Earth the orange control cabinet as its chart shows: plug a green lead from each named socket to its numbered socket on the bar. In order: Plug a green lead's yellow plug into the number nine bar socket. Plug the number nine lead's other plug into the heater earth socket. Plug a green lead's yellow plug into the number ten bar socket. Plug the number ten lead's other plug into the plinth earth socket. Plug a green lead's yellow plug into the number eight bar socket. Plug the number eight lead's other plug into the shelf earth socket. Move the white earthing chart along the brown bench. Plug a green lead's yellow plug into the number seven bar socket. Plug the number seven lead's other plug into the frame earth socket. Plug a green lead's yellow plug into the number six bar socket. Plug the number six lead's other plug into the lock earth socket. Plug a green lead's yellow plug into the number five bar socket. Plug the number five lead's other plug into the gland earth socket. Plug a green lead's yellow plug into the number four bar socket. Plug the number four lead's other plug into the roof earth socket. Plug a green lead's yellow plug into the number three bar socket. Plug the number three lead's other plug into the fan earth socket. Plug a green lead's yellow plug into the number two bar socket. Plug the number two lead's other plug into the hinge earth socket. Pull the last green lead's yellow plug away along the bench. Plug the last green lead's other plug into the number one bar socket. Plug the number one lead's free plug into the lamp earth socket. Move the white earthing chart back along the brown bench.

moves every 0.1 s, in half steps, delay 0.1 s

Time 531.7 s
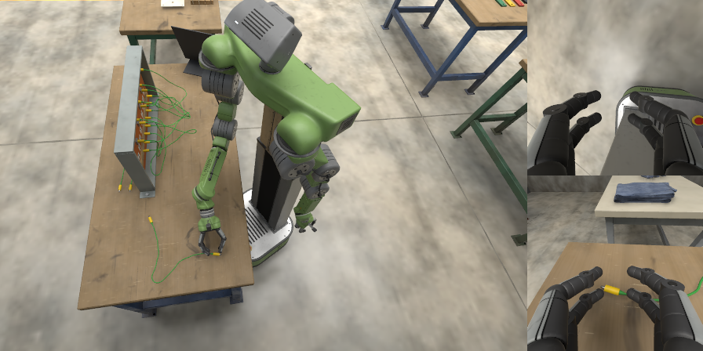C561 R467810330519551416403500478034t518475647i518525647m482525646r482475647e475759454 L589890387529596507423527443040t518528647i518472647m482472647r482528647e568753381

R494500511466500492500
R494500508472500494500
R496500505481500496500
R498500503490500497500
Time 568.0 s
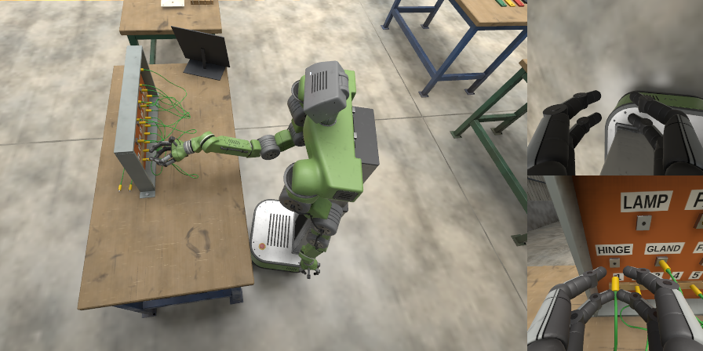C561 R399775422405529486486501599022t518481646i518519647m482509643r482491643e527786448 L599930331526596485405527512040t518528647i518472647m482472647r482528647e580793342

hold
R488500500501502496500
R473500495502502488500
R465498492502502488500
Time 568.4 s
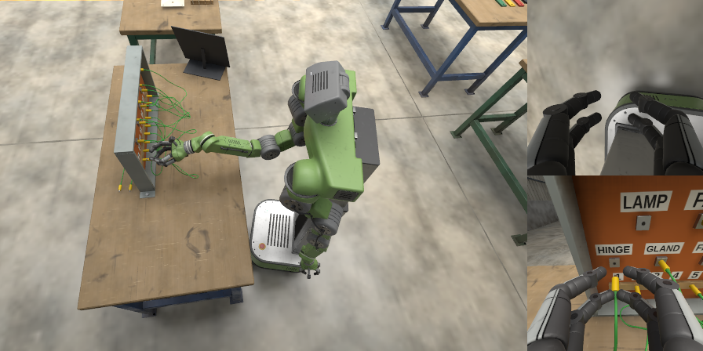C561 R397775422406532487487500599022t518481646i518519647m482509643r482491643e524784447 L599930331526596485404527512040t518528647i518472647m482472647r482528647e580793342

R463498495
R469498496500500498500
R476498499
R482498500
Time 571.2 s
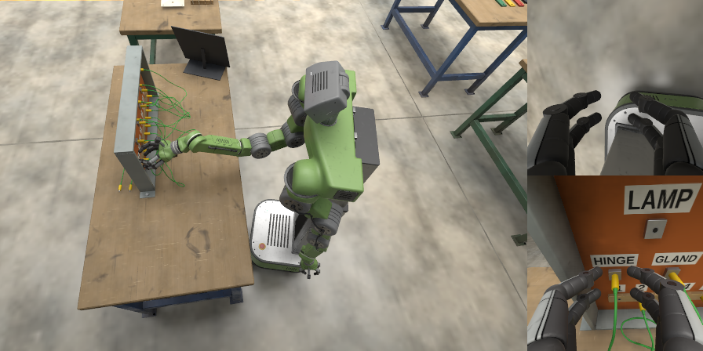C561 R389774420407536488487500599034t518475646i518525647m482529647r482472647e516780445 L599930331526596485405527512040t518528647i518472647m482472647r482528647e580793342

R549488508
R549486508
R539488507m500499500
R527492505
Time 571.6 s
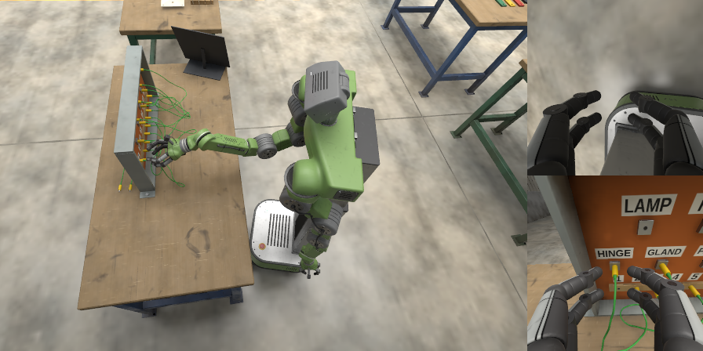C561 R399772422407536488487500599034t518475646i518525647m482526646r482475647e524783447 L599930331526596485404527512040t518528647i518472647m482472647r482528647e580793342

R514496502
hold
hold
hold
hold
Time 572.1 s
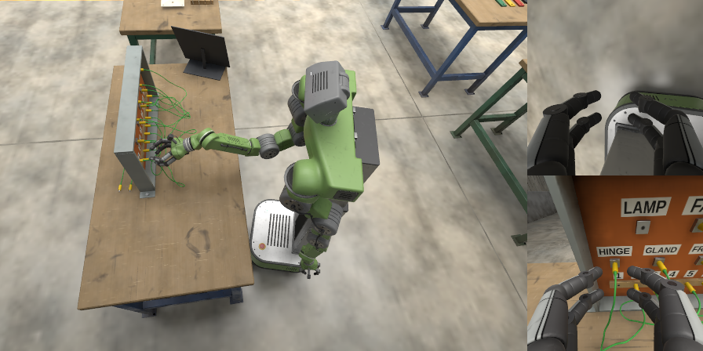C561 R400771422407536488487500599034t518475646i518525647m482525647r482475647e525783447 L599930331526596485404527512040t518528647i518472647m482472647r482528647e580793342

R529498504
R559498507
R593500504
R611498500
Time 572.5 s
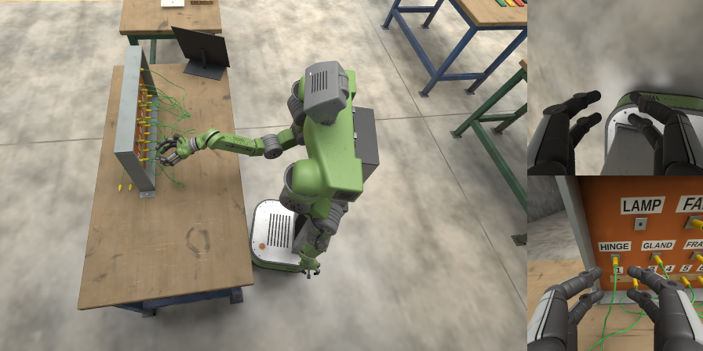C561 R411771423407536488487500599034t518475646i518525647m482525647r482475647e535786449 L599930331526596485405527512040t518528647i518472647m482472647r482528647e580793342

R604498497
R586498493
R565500492e548510512
R550500494e536508512
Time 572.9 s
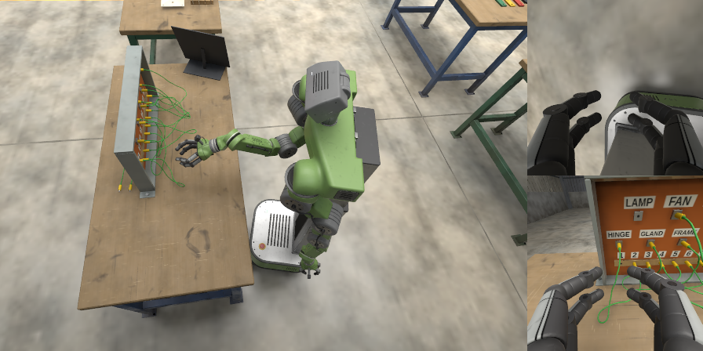C561 R431771421407536488487500599034t518475646i518525647m482525647r482475647e550788452 L599930331525596485404527512040t518528647i518472647m482472647r482528647e580793342

R528502499e521504507
Re506500501
hold
hold
hold
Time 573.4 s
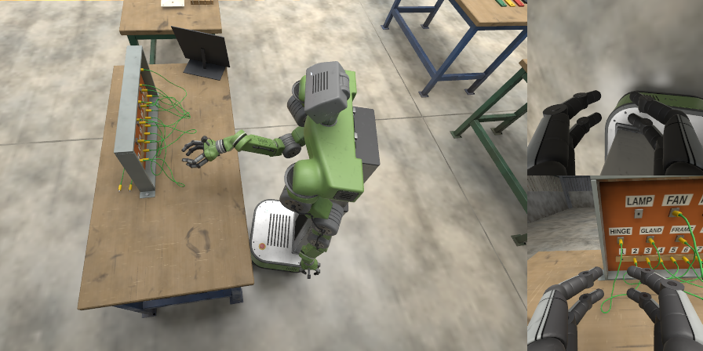C561 R434771421407536488487500599034t518475646i518525647m482525647r482475646e553789453 L599930331526596485404527512040t518528647i518472647m482472647r482528647e580793342

hold
R498500500
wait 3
B500500502
B501500507
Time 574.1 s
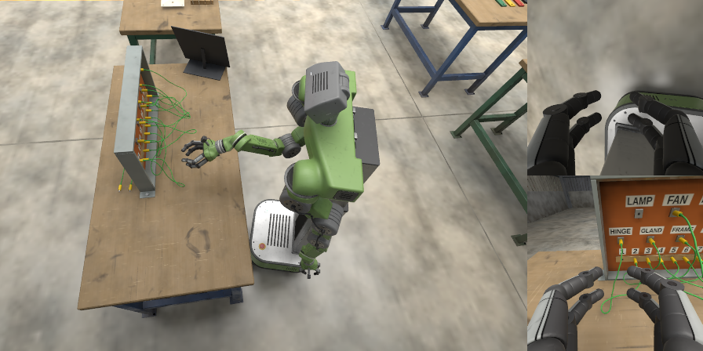C561 R434771421407536488487500599034t518475646i518525647m482525647r482475647e552789453 L599930331526596485404527511040t518528647i518472647m482472647r482528647e580793342

B502499515
B504498523
B505498531
R498502502 B506498539
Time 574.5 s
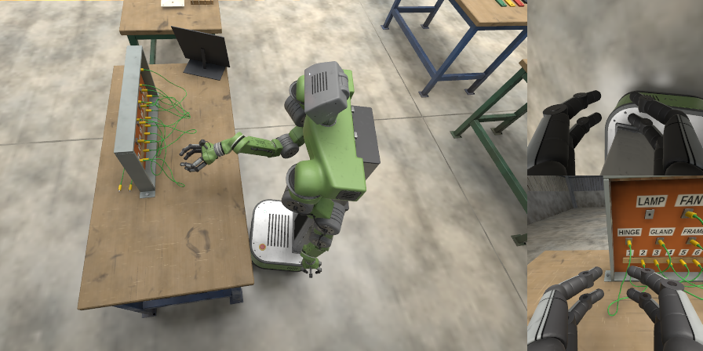C561 R432771411409536481479500598034t518475646i518525647m482525647r482475647e548789453 L603930335527596487404527504040t518528647i518472647m482472647r482528647e583793343

B507497546
B509497553
B510497559
B510496565
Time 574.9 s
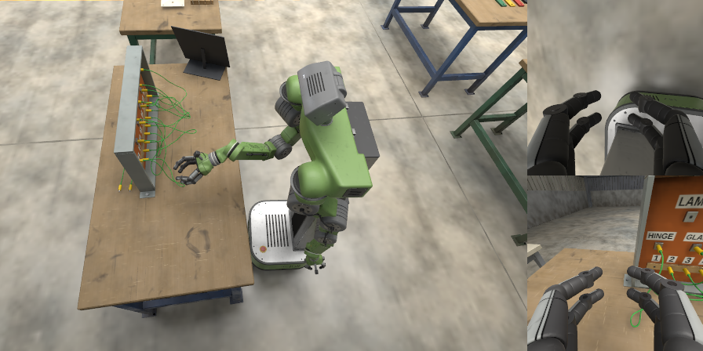C561 R429771393412536468466500594034t518475646i518525647m482525647r482475647e537789450 L609930341528596491404527491040t518528647i518472647m482472647r482528647e589793347

B511496570
B512496574
B512496578
B513495581
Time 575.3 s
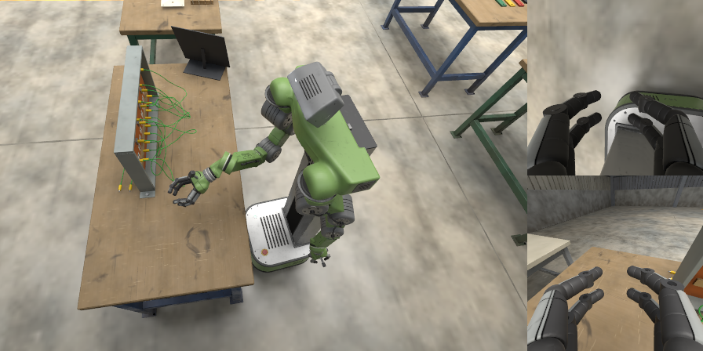C561 R430771364421536450447500585034t518475646i518525647m482525647r482475647e523789444 L617930353529596497409527470040t518528647i518472647m482472647r482528647e596793355

B513495583
B514496584
B514496585
B514495585
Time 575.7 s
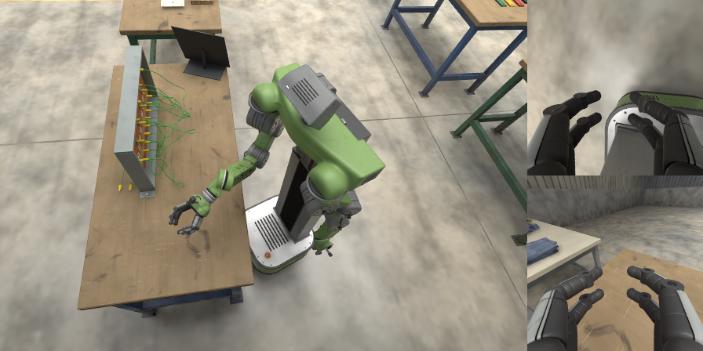C561 R438771333436536432427500569034t518475646i518525647m482525647r482475647e509789433 L623930368529596505419527448040t518528647i518472647m482472647r482528647e602793364

B513495583
B513496581
B513496580
B512496577
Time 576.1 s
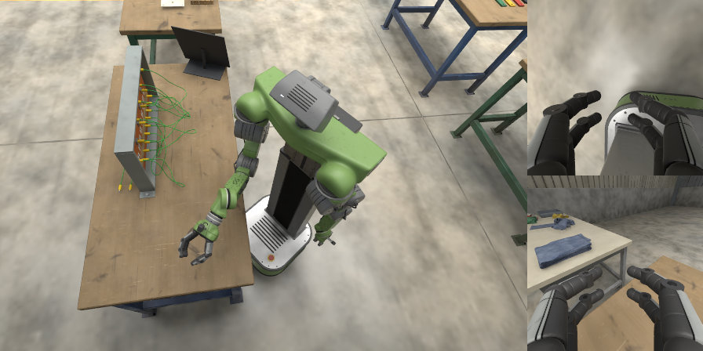C561 R454771305454536419413500549034t518475646i518525647m482525647r482475647e499789419 L625930384527596512434527430040t518528647i518472647m482472647r482528647e605793375

B511496572
B511497567
B510497562
B509497556
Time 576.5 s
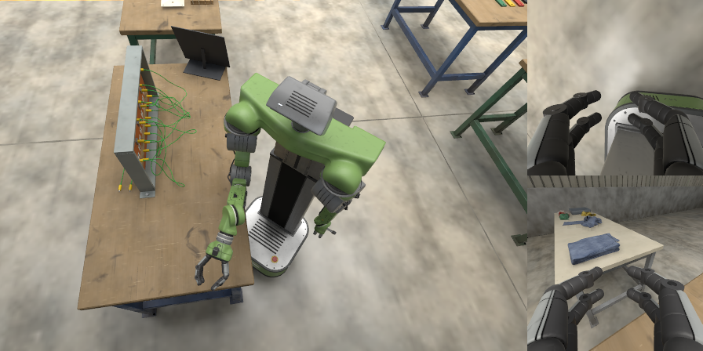C561 R472771285472536411405500530034t518475646i518525647m482525647r482475647e493789406 L623930397524596517449527418040t518528647i518472647m482472647r482528647e606793385

B507497549
B507497542
B506497535
B504498527
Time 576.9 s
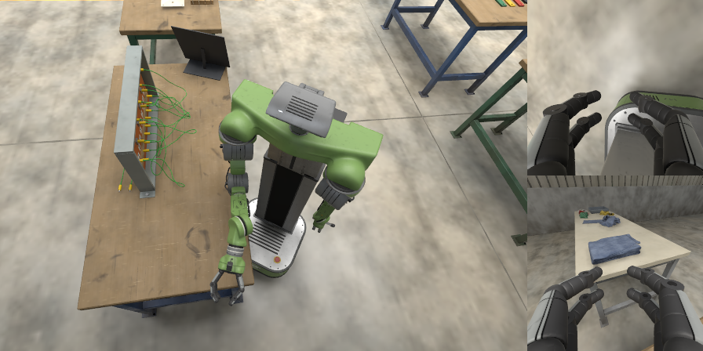C561 R485771275483536408402500518034t518475646i518525647m482525647r482475647e490789398 L621930405522596520460527412040t518528647i518472647m482472647r482528647e605793391

B503499519
B502500511
hold
hold
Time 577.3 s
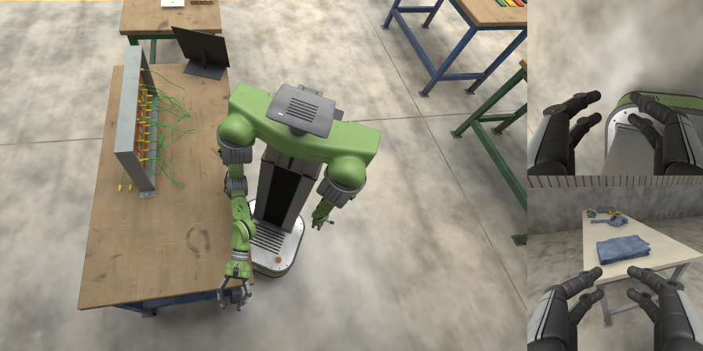C561 R490771272487536408401500514034t518475646i518525647m482525647r482475647e490789395 L620930408521596521464527411040t518528647i518472647m482472647r482528647e605793392

hold
hold
Re499486509
hold
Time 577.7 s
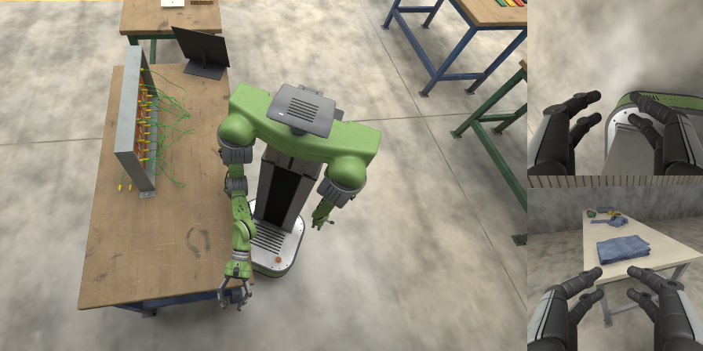C561 R490771272487536408401500514034t518475646i518525647m482525647r482475647e490788395 L620930408521596521464527411040t518528647i518472647m482472647r482528647e604793392

hold
R481510480498498501500
R461516458494496502500
R435522436489494505500
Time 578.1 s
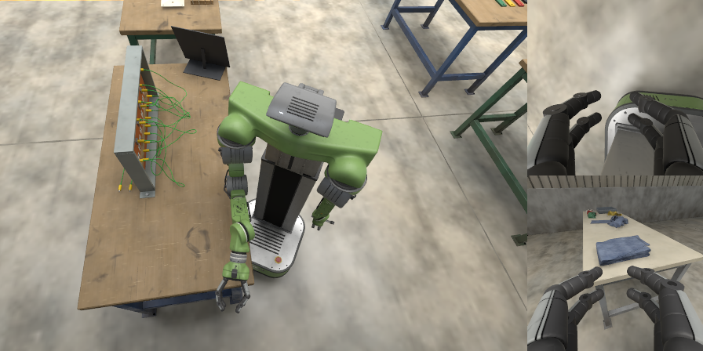C561 R486773268488534407401500513034t518475646i518525647m482525647r482475646e490788394 L620930408521596521463527411040t518528647i518472647m482472647r482528647e604793391

R412522424483494505500
R394514427476498504500
R383504438471504503500
R379492453468510502500
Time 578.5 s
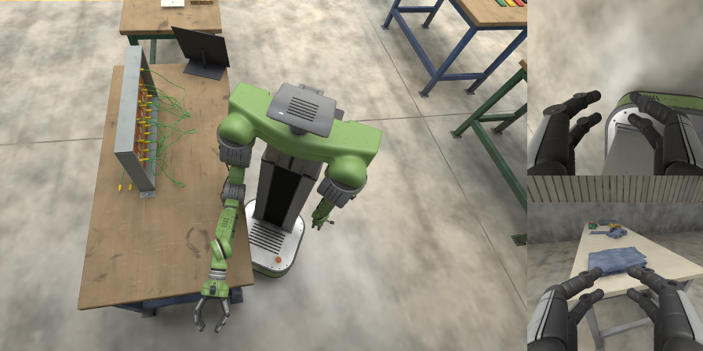C561 R465776253489519403401499511034t518475646i518525647m482525647r482475646e486791385 L620930408521596521464527411040t518528647i518472647m482472647r482528647e604793391

R375486465466514501500
R372480479464520502500
R372478490463526500500
R380480502467530499500
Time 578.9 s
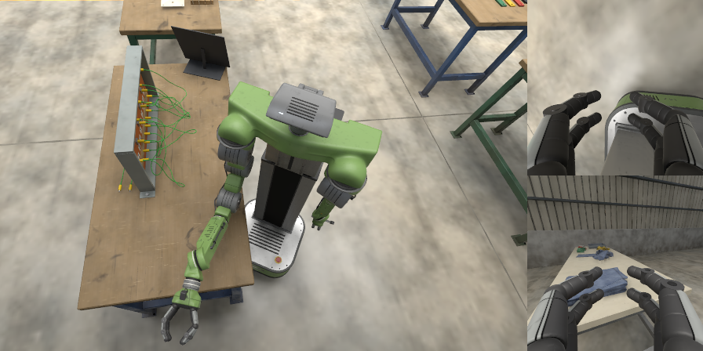C561 R439771247476495403403503524034t518475646i518525647m482525647r482475646e480793378 L620930408521596521464527411040t518528647i518472647m482472647r482528647e604793391

R385482511469534498500
R405486516475530497500
R430492520482524499500
R438496523484524498500
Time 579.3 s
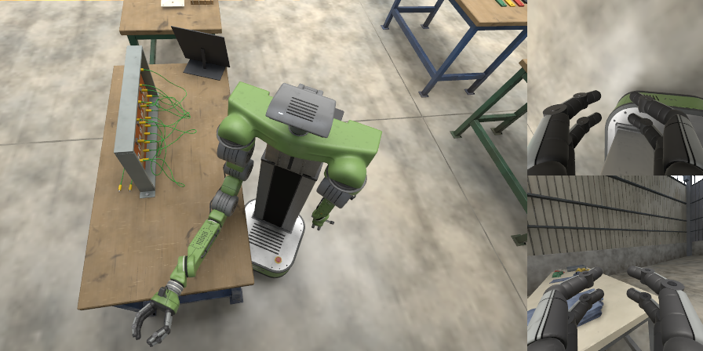C561 R419768250459479411409510540034t518475646i518525647m482525647r482475646e477789375 L620930408521596521464527411040t518528647i518472647m482472647r482528647e604793391

R440496523485528495500e493418488 Le509500511
R422502532486536493500
R408504545481542491500
R398512557479552487500
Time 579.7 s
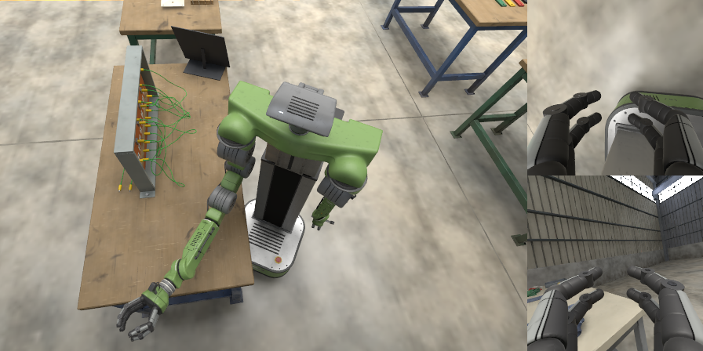C561 R403767257439471427421519558034t518475646i518525647m482525647r482475646e475777371 L620930408521596521463527411040t518528647i518472647m482472647r482528647e605793392

R398524568482558484500
R406532576485560480500
R417540582488560477500e484494466
R428546586494560474500e484506468
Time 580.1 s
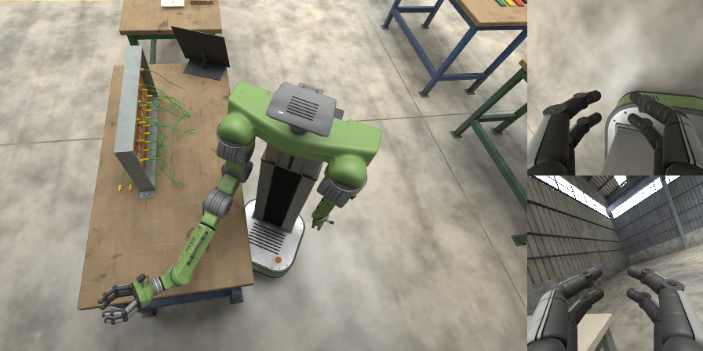C561 R382774274411475462455536582034t518475646i518525647m482525647r482475646e471774365 L620930407521596521463527411040t518528647i518472647m482472647r482528647e605793393

R434550592496560474500e482500468
R440548596497560471500e478496468
R446546600500560470500e474494470 Le492500492
R450544603502558469500e470496474
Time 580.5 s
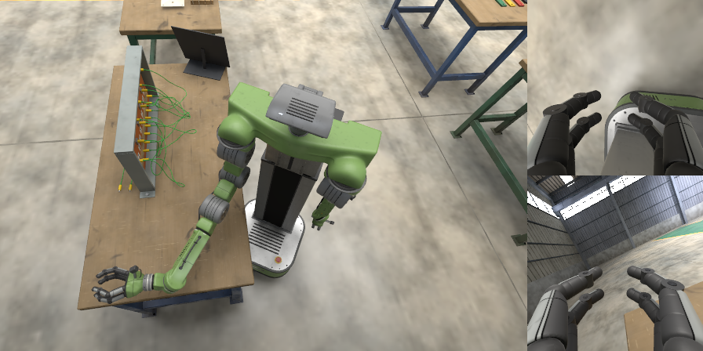C561 R368785295400494503500541591034t518475646i518525647m482525647r482475646e467774360 L620930408521596521464527411040t518528647i518472647m482472647r482528647e605793393

R453540606500556470500e464486476
R455536612500556468500e457482481
R461528616500556468500e453482485 Le496500495
R465526619500554468500e449480491
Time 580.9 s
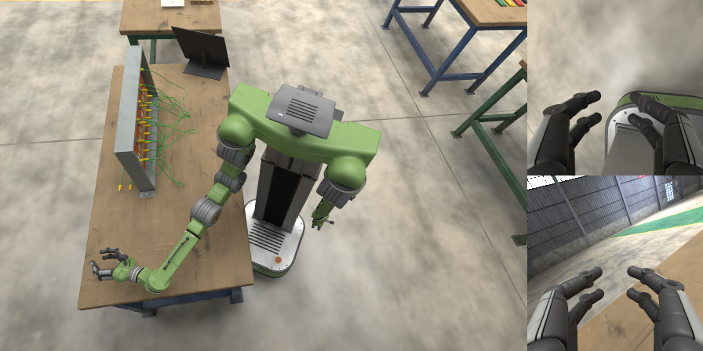C561 R360794320410515542544535582034t518475646i518525647m482525647r482475646e459772356 L620930407521596521464527411040t518528647i518472647m482472647r482528647e605793392

R467520620499552466500e445478497
R471516623496550465500e441472503
R472510626493550468500e438476513
R475506627492548471500
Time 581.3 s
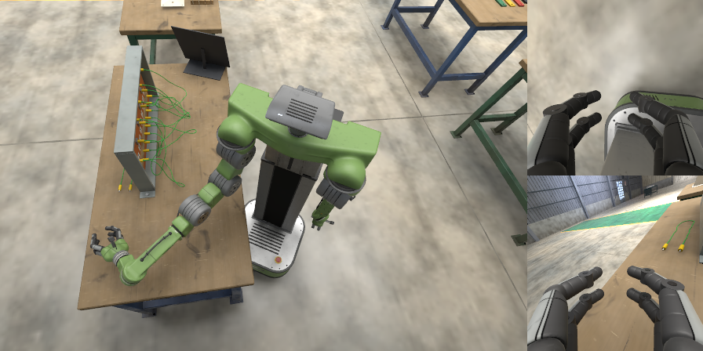C561 R354799347437535570578522559034t518475646i518525647m482525647r482475646e447767358 L620930407521596521463527411040t518528647i518472647m482472647r482528647e605793393

R478504628490544472500
R480502630488540472500
R483500631488536477500
R485500632490532480500
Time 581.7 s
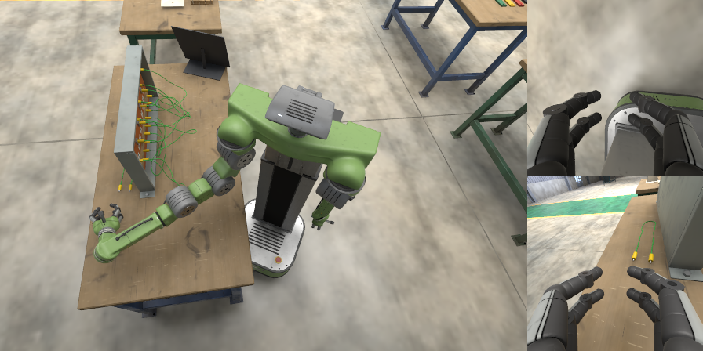C561 R351801374468550580594508532034t518475646i518525647m482525647r482475646e435761366 L620929408521596521464527411040t518528647i518472647m482472647r482528647e605793393

R487500631489528485500
R492500627491522489500
R495504619494516492500
R497506603496510495500
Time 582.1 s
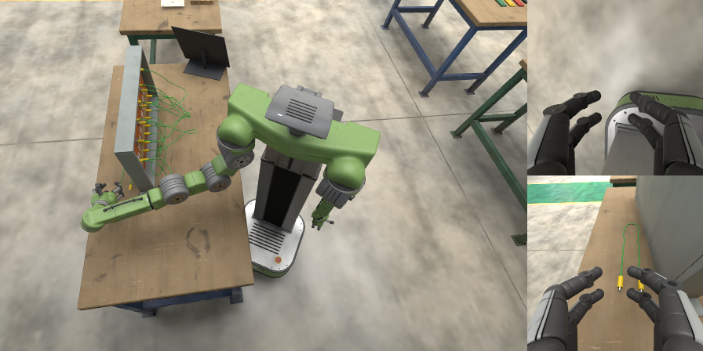C561 R349802401487558581599500516034t518475646i518525647m482525647r482475646e429760378 L620929408521596521464527411040t518528647i518472647m482472647r482528647e605793393

R499506576
R502502547
R502500521
hold
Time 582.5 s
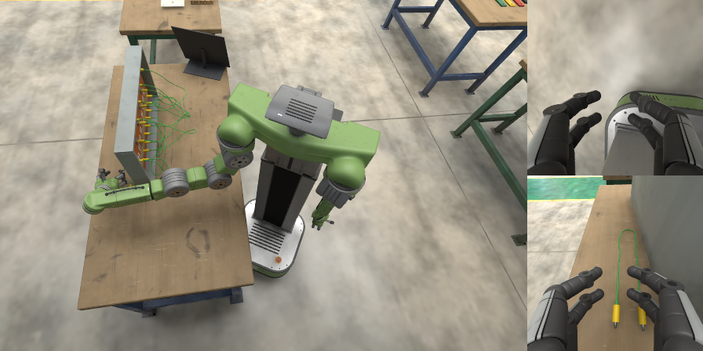C561 R349803413489559580599500514034t518475646i518525647m482525647r482475646e430762384 L620929408521596521464527411040t518528647i518472647m482472647r482528647e605793393

hold
hold
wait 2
R506496498
hold
